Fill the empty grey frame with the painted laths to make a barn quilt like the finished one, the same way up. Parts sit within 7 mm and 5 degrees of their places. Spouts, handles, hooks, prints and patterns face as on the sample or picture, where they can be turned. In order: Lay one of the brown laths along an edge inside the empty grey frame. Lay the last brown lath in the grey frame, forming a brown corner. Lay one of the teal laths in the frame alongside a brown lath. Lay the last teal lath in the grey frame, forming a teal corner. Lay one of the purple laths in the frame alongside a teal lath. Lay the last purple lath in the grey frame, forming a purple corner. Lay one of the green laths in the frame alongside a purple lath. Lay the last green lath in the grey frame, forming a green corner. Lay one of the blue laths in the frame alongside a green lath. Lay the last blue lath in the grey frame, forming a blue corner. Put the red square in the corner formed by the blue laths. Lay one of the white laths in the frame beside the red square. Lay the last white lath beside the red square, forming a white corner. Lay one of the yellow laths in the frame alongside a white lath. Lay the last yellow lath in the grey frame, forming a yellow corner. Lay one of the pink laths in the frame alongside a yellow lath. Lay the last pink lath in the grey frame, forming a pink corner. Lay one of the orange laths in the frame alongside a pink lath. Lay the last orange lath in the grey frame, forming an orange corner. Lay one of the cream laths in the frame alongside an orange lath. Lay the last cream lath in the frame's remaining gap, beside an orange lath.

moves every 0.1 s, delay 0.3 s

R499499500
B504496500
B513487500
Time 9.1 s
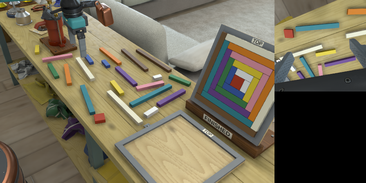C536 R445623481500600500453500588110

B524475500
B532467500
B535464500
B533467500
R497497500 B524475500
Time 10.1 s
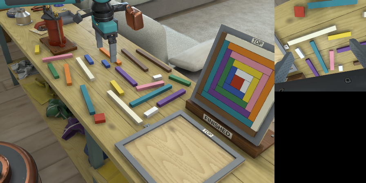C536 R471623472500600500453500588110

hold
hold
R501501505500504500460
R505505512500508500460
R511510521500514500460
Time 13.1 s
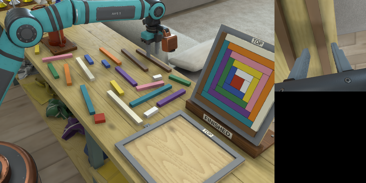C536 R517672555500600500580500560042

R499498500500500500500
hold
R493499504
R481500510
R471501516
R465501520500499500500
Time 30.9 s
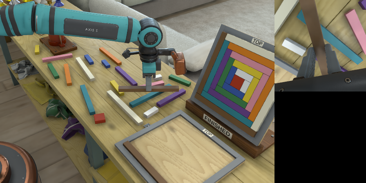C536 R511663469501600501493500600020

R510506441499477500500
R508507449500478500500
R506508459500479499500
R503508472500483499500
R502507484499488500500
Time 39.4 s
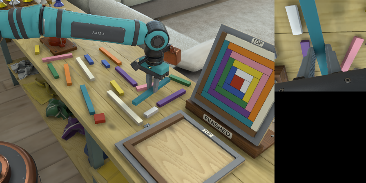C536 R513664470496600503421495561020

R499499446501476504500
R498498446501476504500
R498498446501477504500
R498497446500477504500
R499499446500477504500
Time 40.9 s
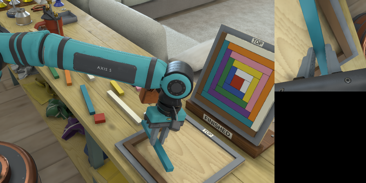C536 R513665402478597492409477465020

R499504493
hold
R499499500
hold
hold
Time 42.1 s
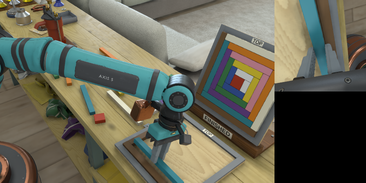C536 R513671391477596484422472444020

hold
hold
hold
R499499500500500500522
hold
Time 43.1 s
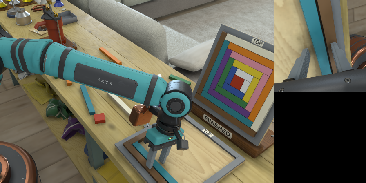C536 R512675391477596484422472444042

R490498494
hold
hold
hold
hold
R501496502
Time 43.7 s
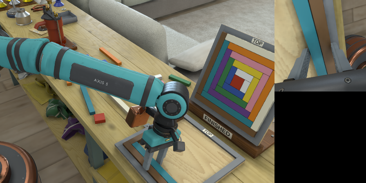C536 R509675390477596484422472444042

R502494503
R502488503
R500483503
R495478507500500499500
R489477514501501498500
R481480525502502497500
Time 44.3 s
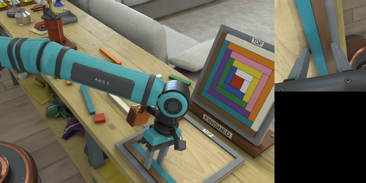C536 R510673390477596484422472444042

R474484535502504497500
R468489544502504496500
R464492549502504496500
R461495552503504496500
R461497552503504497500
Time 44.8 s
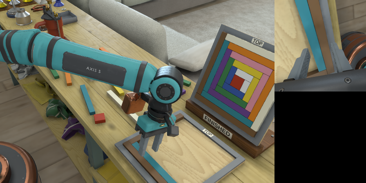C536 R505666397479597486420475445042

R461499552503504497500
R461499552503504496500
R460499553503504496500
R460498553503504496500
R461498553503504497500
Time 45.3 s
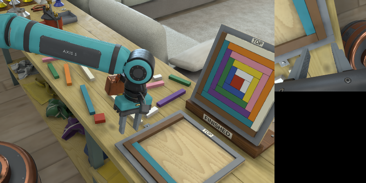C536 R488665421484598490415482450042

R462499552502504496500
R461500552502504496500
R461501552502504496500
R461502552503504496500
R462504552503504496500
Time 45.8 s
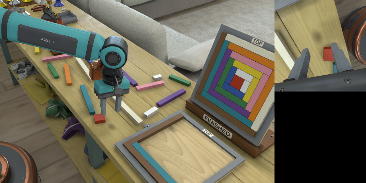C536 R473664442489599494412488454042

R463507550503504496500
R465509546503504497500
R471511539502504497500
R477512531502504497500
R484513522502503497500
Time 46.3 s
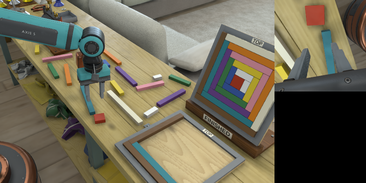C536 R455667466496600497408495460042

R490511513
R494507506501501499500
hold
hold
hold
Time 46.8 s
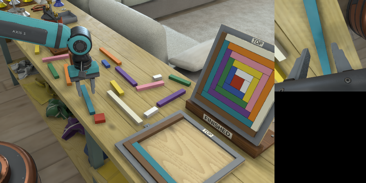C536 R447672477500600500407499464042

hold
hold
R500499500
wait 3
R499505500500500499500
R499511500
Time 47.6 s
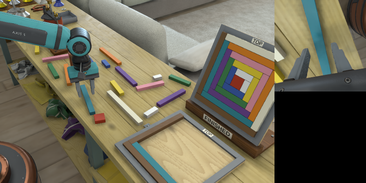C536 R447673478500600500406500465042

R499514500
R500511500
R499506500
hold
hold
hold
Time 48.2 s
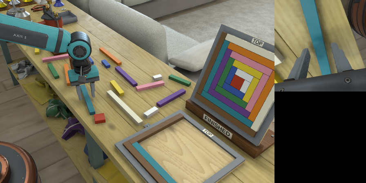C536 R447678478500600500406500465042

R499499500500501500460
R500499500500501500460
R500499500500500500463
hold
hold
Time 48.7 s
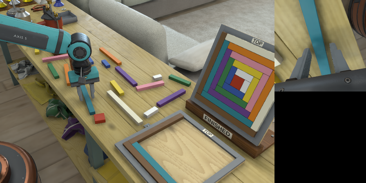C536 R447678478500600500406500465021

hold
R499493500
R499484500
R502474497500503500500
R507469493500506501500
R516470487500512502500
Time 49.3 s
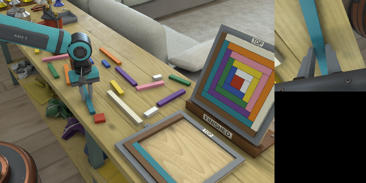C536 R447676478500600500406500465020

R526475480499516503500
R536482473499520504500
R542488468499521504500
R546493465499522504500
R547496464499522504500
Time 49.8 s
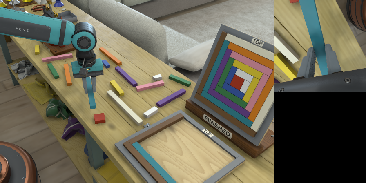C536 R453665473498600500402498479020

R547498464499522504500
R548499465500521504500
R548499465500521504500
R548499465501521504500
R548499466501522504500
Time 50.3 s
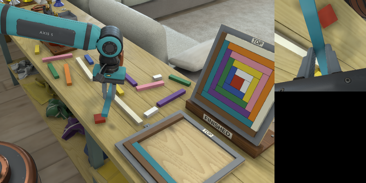C536 R474663458491600501401490512020

R547500466501522504500
R547501466501522504500
R548502466502521503500
R546503467502521503500
R544505468502521503500
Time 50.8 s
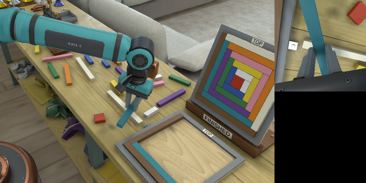C536 R498664441485599508413483546020

R539507473503521503500
R533508478503520503500
R524508484503518502500
R515507490502514501500
R507505494501509501500
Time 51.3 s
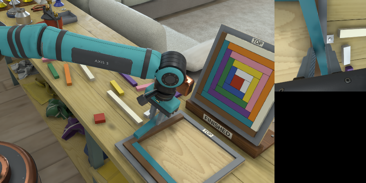C536 R516667428483597517433476570020

hold
R500500500500502500500
hold
hold
hold
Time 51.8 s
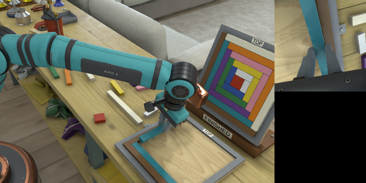C536 R521669425484597521443474578020

hold
hold
R499498501
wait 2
R498504501499500499500
R497509501
R496513501
R496511501
R496508501499500500500
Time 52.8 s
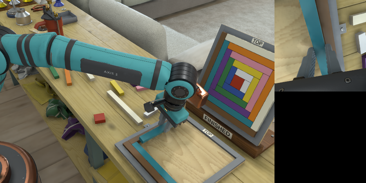C536 R521671426485597521444475579020

R496504501
hold
hold
hold
R498499500500500500522
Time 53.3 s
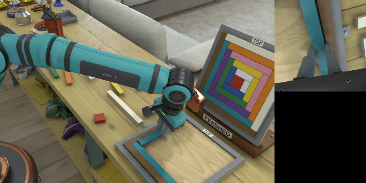C536 R520675426485597520444475579020

hold
hold
R499498500
R499498501
R496498505
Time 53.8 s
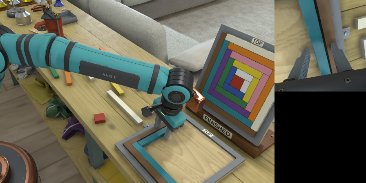C536 R519675426485597520444475579042

R493498508
R493498508
hold
hold
hold
hold
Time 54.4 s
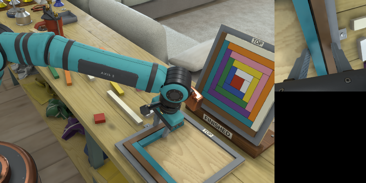C536 R518675428485597520444475579042

R500496498
R502494497
R502488497
R500483499500499500500
R496478506500495499500
R493477514499491499500
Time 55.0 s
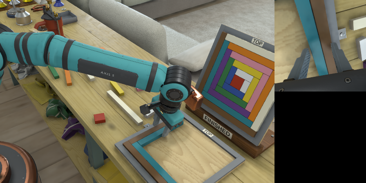C536 R518674428485597520444475579042

R489480526498485498500
R485484536497481498500
R482489546497478497500
R480492551498477497500
R479496554498477497500
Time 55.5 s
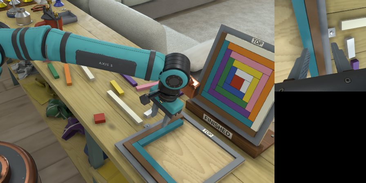C536 R516666435484598515432478570042

R478497554498478497500
R478499555499478497500
R478499555499477497500
R479499555499477496500
R480498555499477496500
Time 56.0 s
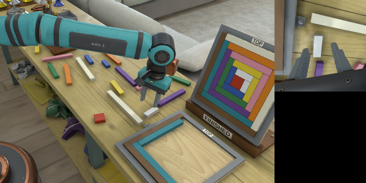C536 R508664455485599507413483546042

R479498555500478496500
R480498555500478496500
R479500556500478496500
R479501556501477496500
R479503556501477497500
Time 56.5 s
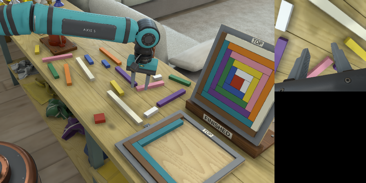C536 R499664479489599501402489514042

R480504555501477497500
R481507553501478497500
R482509550502478496500
R484511542502478496500
R487513534502479497500
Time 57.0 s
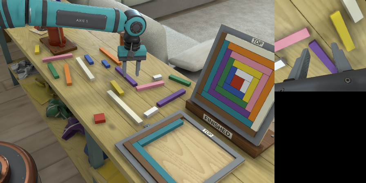C536 R490666505495600498403495476042

R491513523502483498500
R494511515501488498500
R497507506501493499500
hold
hold
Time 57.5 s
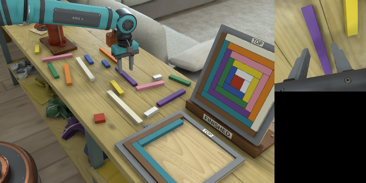C536 R485672519500600499414499449042

hold
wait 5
R500506499
R501512499500501500500
R501515500
R500511500
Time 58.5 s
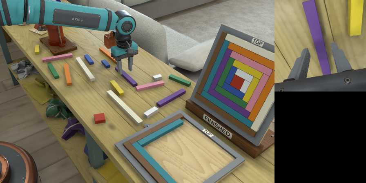C536 R485673520500600500415500447042

hold
R498501499
hold
R499499500
hold
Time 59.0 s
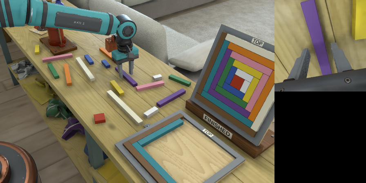C536 R485678519500600500415500448042

R500499500500500499460
R499499500500500499460
R499499500500500500463
hold
R499497500
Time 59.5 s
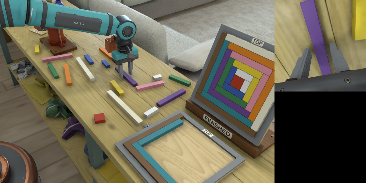C536 R485678519500600500415500448021

R499488500
R499478498
R501470492
R504469482500500501500
R508472468499499502500
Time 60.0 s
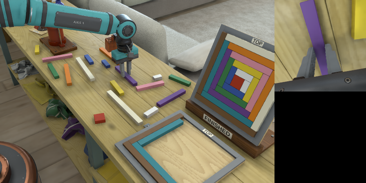C536 R485676520500600500415500448020

R511478455498499503500
R513485444498499503500
R515491437498499503500
R516495433497499503500
R517497432497499503500
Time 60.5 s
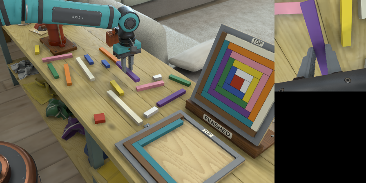C536 R489664505497600499415497447020

R517498432497499503500
R516498432497499503500
R516498432497499503500
R516498432497499502500
R517499432497499503500
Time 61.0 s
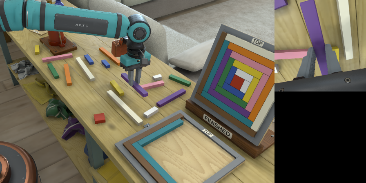C536 R497664476492600496417491445020

R517499432497499503500
R517498433497499503500
R516499433497499503500
R516499433497499502500
R516500432497499502500
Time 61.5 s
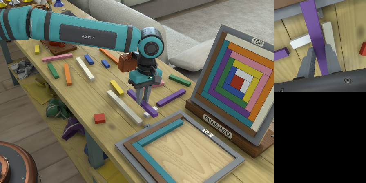C536 R504664447488599493418486444020

R516501433497499503500
R516502433497499503500
R516504436497499503500
R514506441497499503500
R512507450
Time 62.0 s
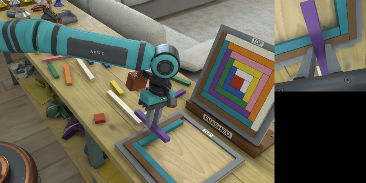C536 R512664417484598489420480444020

R509508460497499502500
R506507472498500502500
R503507483498499502500
R501504492
hold
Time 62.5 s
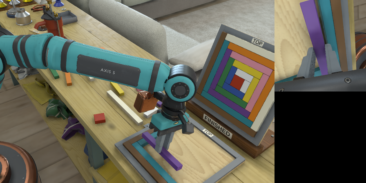C536 R517668396480597486421475443020

hold
hold
hold
hold
R498498501
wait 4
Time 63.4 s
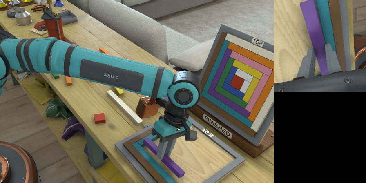C536 R518669394479597485422474443020

R499504500500501500500
R498510500
R497514501
R496513501
R495508501
R496504501
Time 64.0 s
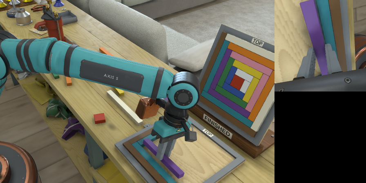C536 R518671394479597485421474444020

hold
R498499501
R498499500
hold
hold
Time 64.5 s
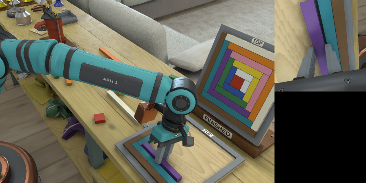C536 R517675394479597485421474444020

R499498501500500500522
hold
hold
hold
R498499499
R493499496
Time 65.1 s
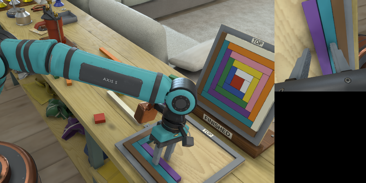C536 R517675394479597485421474444043

R489498493
R490498494
hold
hold
hold
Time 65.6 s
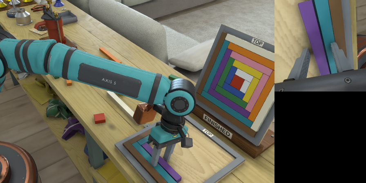C536 R514675393479597485421474444042

R501496502
R502493503
R502487503
R501482503500501500500
R500478507500504499500
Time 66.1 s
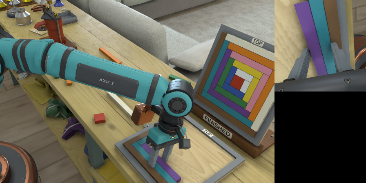C536 R515675393479597485421474444042

R502478514500509498500
R504480525501515498500
R506484535502519497500
R507490543502522497500
R508493549501523496500
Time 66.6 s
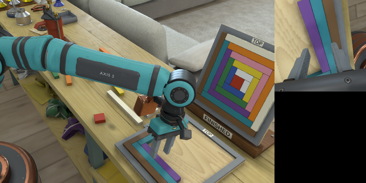C536 R515668396479597486418475449042

R509496551501523496500
R510497552501522496500
R510498552501522495500
R510499552501523495500
R509499551501523495500
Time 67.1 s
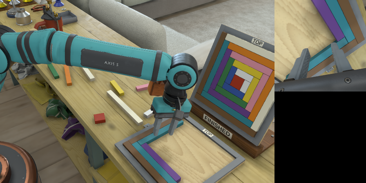C536 R519664415481598495404480479042

R510499551501523496500
R510498551500522496500
R510499551500522496500
R510499551499523495500
R510500551499523495500
